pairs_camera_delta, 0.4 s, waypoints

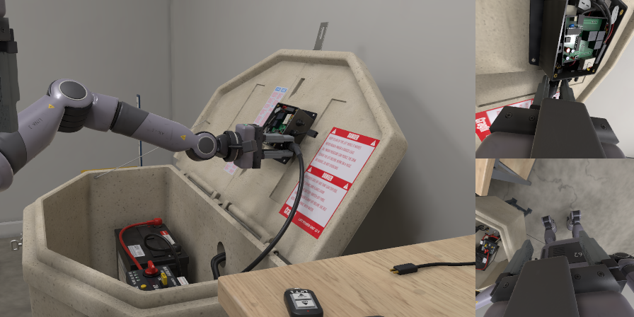R -245 -27 448, -1 97 22, -40 20 -90, 94. L 113 -30 1207, 93 -2 38, 6 -98 -20, 24. Camera 1211, 1 -97 -22

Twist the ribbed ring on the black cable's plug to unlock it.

R: position x=+0 y=+0 z=+0 | L: position x=+4 y=+0 z=+1 rotation rx=+0.0 ry=+0.0 rz=+0.0
